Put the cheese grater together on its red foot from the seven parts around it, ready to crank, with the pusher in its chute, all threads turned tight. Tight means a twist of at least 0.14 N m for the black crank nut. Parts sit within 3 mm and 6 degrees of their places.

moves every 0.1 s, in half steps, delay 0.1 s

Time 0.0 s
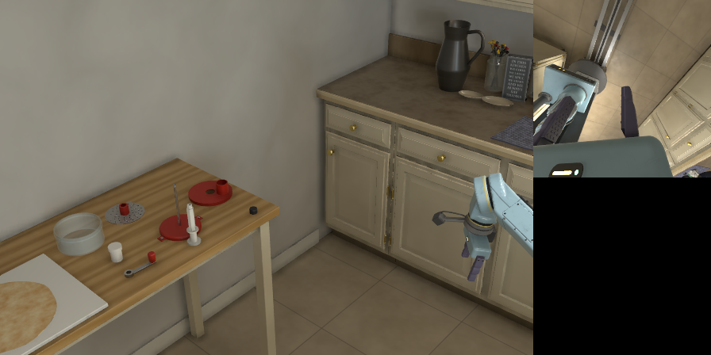C531 R612757571485598511508490599072e650731493

hold
R500498500
R500490500e500490500
R500480500e500478500
R500470500e501468498
R500460500e500462500
R500454500e499460502
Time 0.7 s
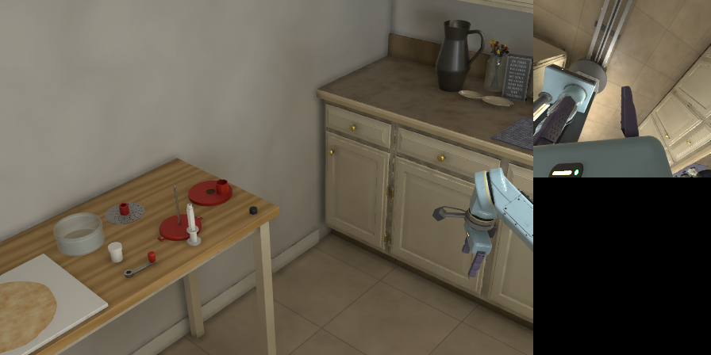C531 R612754571485598511508490599072e650726493

R500448500e498460503
R500454500e499460502
R500460500e500460500
R500460500e500460500
R500462500e501460498
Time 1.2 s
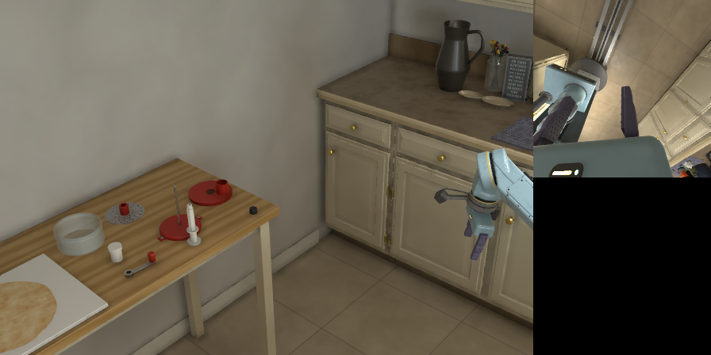C531 R612740571485598511508490599072e649716494

R500462500e500460500
R500458500e500460500
R500460500e500460500
R500460500e500460500
R500462500e500460500
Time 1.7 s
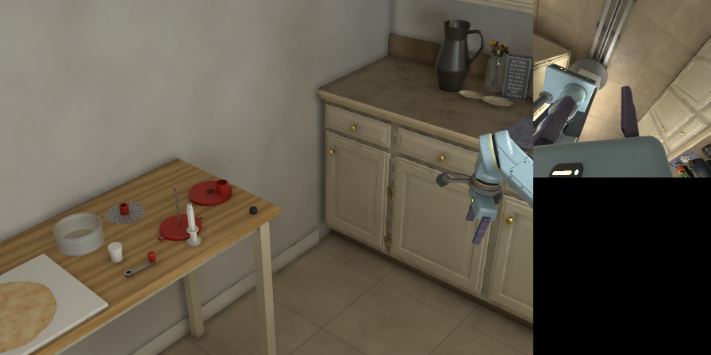C531 R612729571485598511508490599072e649704494

R500460500e500460500
R500462500e501460498
R500462500e501460498
R500460500e500460500
R500460500e500460500
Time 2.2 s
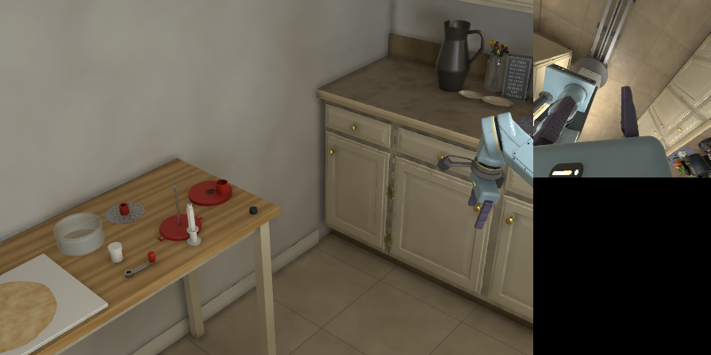C531 R612718571485598511508490599072e649693494

R500462500e500460500
R500460500e500460500
R500458500e500458500
R500460500e501458498
R500468500e502458497
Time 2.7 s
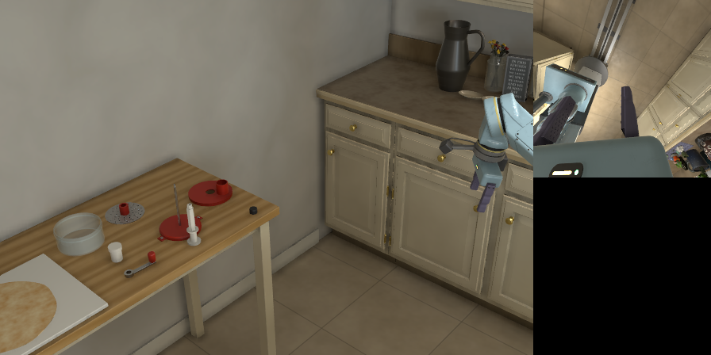C531 R612706571485598511508490599072e649682494

R500478500e501464496
R500486500e500480497
hold
hold
hold
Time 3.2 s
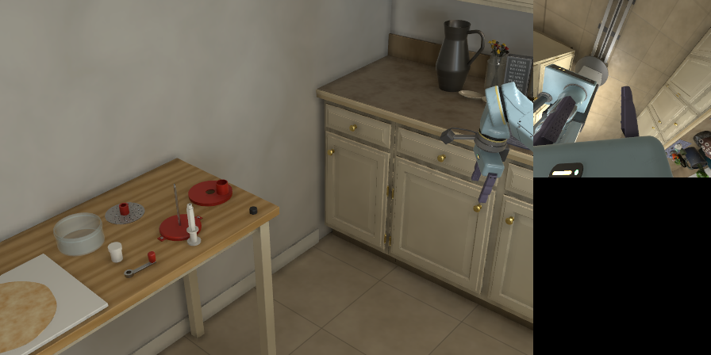C531 R612701571485598511508490599072e650675493

hold
B501500500
B504500501
B510500501
B516500502
B521500503
